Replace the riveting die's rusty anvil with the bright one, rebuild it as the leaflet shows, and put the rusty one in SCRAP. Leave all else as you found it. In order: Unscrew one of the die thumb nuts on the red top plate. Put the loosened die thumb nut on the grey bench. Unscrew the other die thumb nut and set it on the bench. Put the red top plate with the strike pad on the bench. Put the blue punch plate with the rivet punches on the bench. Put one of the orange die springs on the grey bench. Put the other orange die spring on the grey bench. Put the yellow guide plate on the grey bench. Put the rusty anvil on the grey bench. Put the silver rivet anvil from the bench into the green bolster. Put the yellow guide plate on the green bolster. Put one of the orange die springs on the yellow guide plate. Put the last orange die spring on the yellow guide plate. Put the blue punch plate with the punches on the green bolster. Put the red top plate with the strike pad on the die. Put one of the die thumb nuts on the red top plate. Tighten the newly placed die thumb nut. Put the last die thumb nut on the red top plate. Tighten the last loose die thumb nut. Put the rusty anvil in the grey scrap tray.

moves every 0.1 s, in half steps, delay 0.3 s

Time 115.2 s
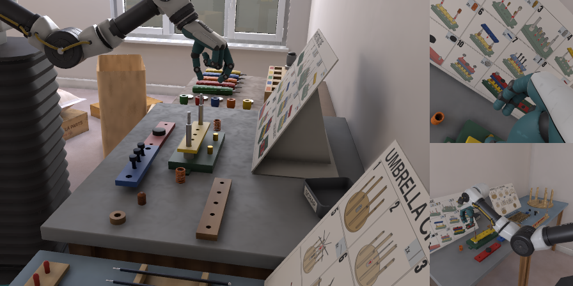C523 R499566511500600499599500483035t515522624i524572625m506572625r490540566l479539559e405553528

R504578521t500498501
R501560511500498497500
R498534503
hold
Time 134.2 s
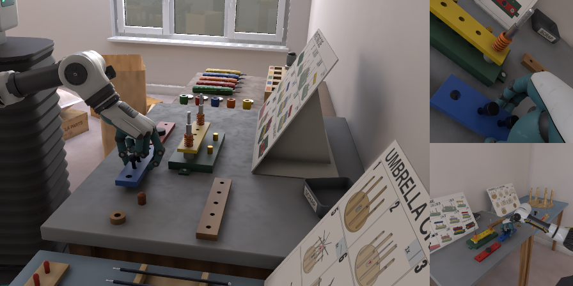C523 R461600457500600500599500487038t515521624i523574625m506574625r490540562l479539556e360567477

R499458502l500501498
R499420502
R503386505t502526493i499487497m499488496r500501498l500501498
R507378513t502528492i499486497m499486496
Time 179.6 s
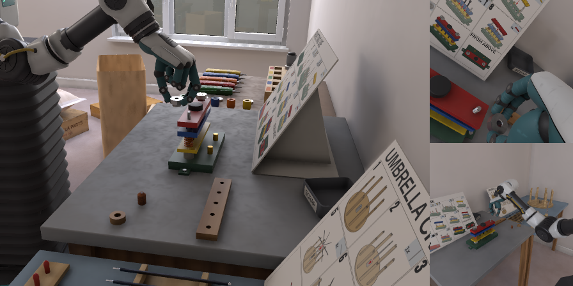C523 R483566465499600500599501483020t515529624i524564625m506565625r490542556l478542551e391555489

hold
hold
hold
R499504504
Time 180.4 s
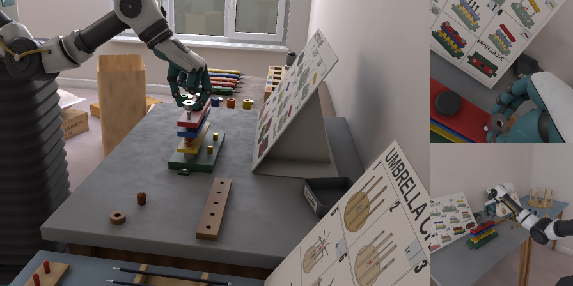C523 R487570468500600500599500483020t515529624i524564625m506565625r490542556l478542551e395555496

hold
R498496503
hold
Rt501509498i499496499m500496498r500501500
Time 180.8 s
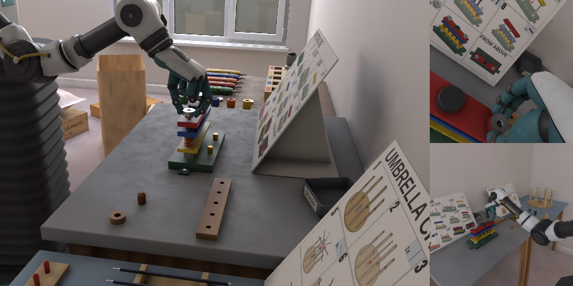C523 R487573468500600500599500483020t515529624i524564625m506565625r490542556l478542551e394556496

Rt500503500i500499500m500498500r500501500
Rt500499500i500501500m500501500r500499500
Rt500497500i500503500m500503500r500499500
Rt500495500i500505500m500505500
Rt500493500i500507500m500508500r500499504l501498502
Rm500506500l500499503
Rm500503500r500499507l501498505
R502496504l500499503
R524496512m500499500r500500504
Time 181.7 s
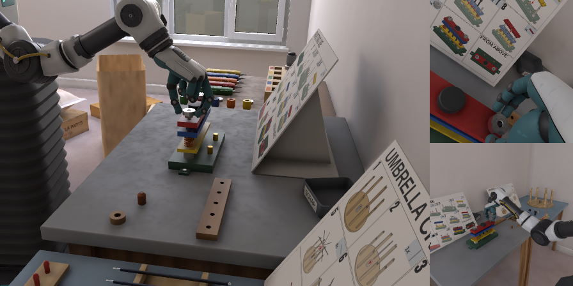C523 R487573468500600500599500483029t515525624i524569625m506569625r490542556l478542551e394556496

R545498521r500500502l500500502
R552496516r500500502
R544496502t500504500
R525496482t499506500l500500502
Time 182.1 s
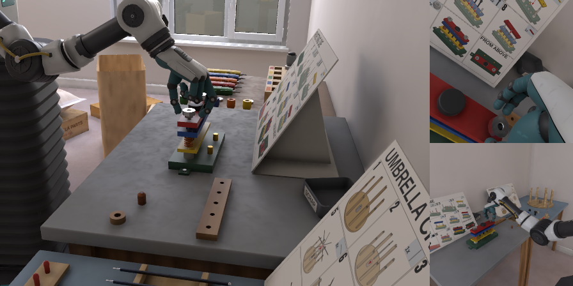C523 R489573469500600500599500483038t515520624i524573625m506574625r490540564l478540556e396555498

R505496468t498505499
R482496465t498502500
R462496467t495500500
R451498481t494495501
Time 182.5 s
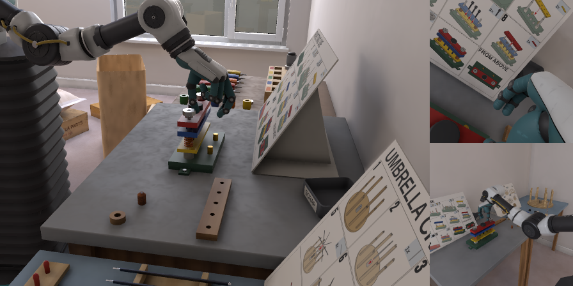C523 R498574470500600500599500483039t516519625i524573625m506573625r490540566l478540558e404547502

R449500500t494487502l501499500
R464502523t497483502
R486502537t501484502
R513498541t502493500
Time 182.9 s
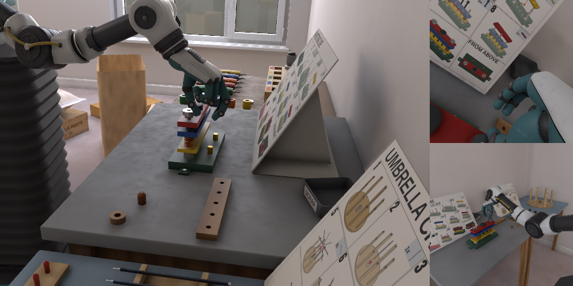C523 R494573463501600499599499483024t515533622i524573625m506573625r490540566l478540559e400549497

R529498534t503501500
R539496518t503505500
R538496500t504509500
R525496482t501511499
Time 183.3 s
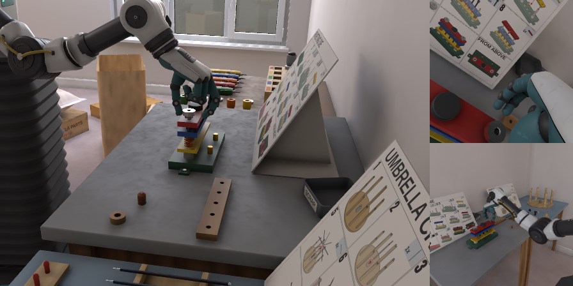C523 R491574468500600500599500483043t512515625i524573625m506573625r490540566l479539559e397554499

R505496468t499509499
R481496467
R462496467t496501500
R453498483t494496501
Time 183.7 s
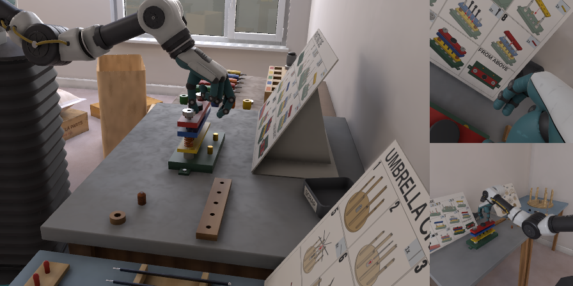C523 R498574469500600500599500483038t518519624i524573625m506573625r490540566l479539559e404547502

R450500498t493488502
R464502523t496483503
R483502537t501482503
R512498543t503488501
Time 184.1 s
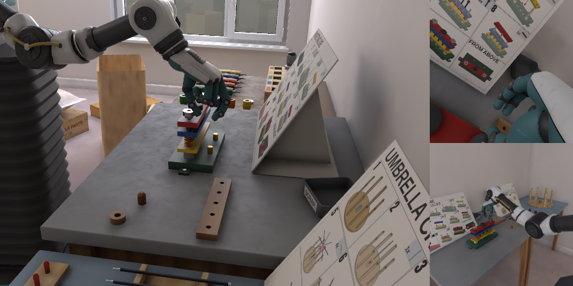C523 R494573463501600499599499483023t516535622i524573625m506573625r490540566l479539559e400549497

R531498535t504494500
R541498520t504499500
R537496502t503505500
R522494482t501508500
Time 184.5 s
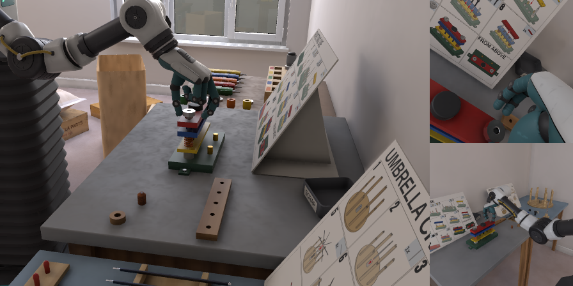C523 R490574468500600499599500483043t512515625i524573625m506573625r490540566l479539559e397554498

R504496470t499508500
R480496464t497507500
R463498463t492506499
R452500477t490499500
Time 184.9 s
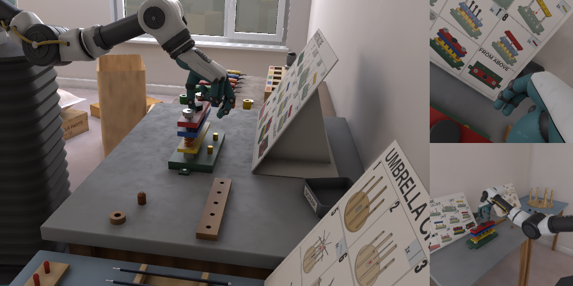C523 R498574470500600500599500483046t517512625i524573625m506573625r490540566l479539559e403547502

R448502494t488490501
R461504517t490482503
R480504535t496477504
R508500545t501483502
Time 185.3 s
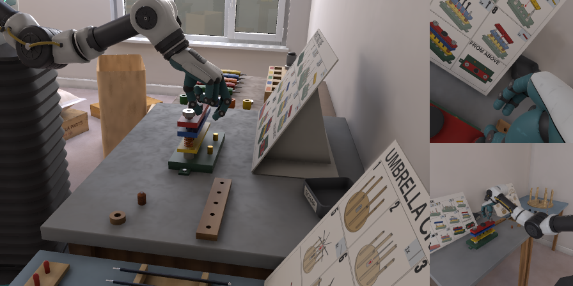C523 R496573464501600500599499483024t522534622i524573625m506573625r490540566l479539559e400549497

R528498538t503491501
R541498520t504497500
R538498500t504503500
R523496480t504509500
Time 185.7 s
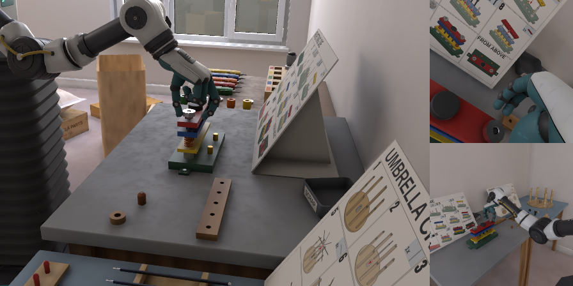C523 R490574468500600499599500483043t509515624i524573625m506573625r490540566l479539559e397554498

R505496468t501513500
R482496462t498513499
R463496463t492512499
R453498473
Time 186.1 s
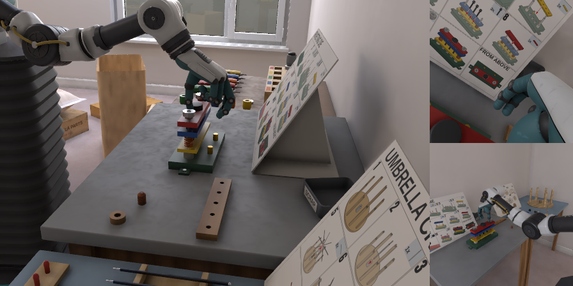C523 R498574470499600500599501483050t518508625i524573625m506573625r490540566l479539559e403547502

R447502486t487495501
R460504496t485485503
R474502500t486474505
R485500506t492470505
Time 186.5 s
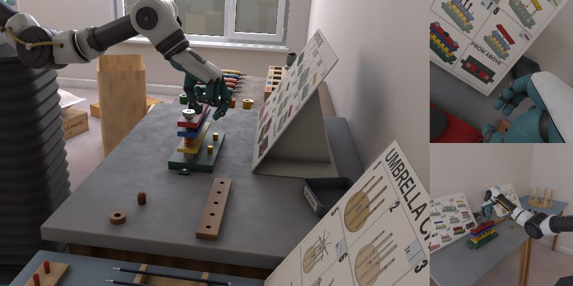C523 R496573465501600500598499483025t525533622i524573625m506573625r490540566l479539559e400549498

Rt500483501
R498496506t506499501
R499498514t507505500
R500498528t505506500
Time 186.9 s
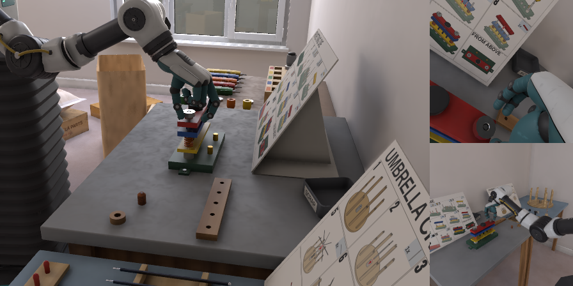C523 R489574463500600500599500483039t507519624i524573625m506573625r490540566l479539559e396553495

R513496536
R528494532t502503500
R541494520t503506500
R542496502t503509500
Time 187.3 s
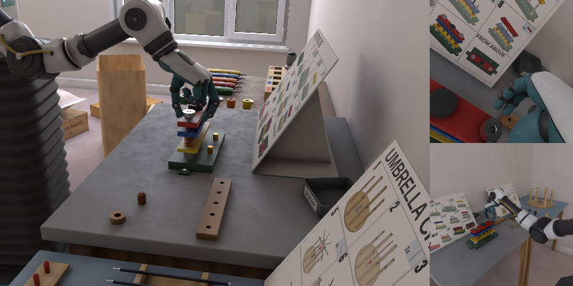C523 R490575467500600500599500483040t513518624i524573625m506573625r490540566l479539559e396554497

R528496481t501511499
R505496468t499508499
R481494467t499501500
R464494471t497497500
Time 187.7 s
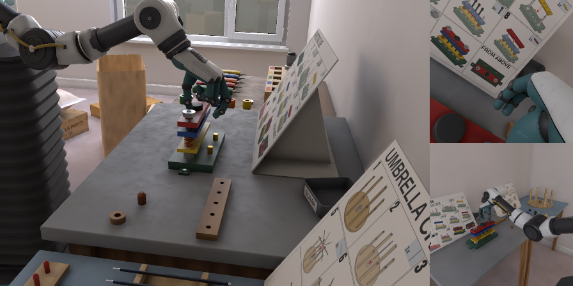C523 R497574471500600500599500483041t517517625i524573625m506573625r490540566l479539559e402549502

R453498485t496492501
R450502501t495486502
R464504523t498482503
R481502536t502482502
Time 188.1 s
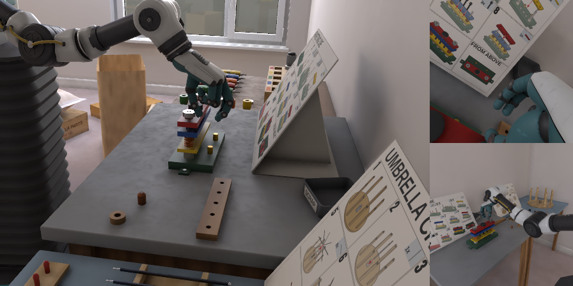C523 R496574464500600500599500483026t518532622i524573625m506573625r490540566l479539559e401548499

R486496530t503492501
R482498513t502502500
R485498503t501506500
hold
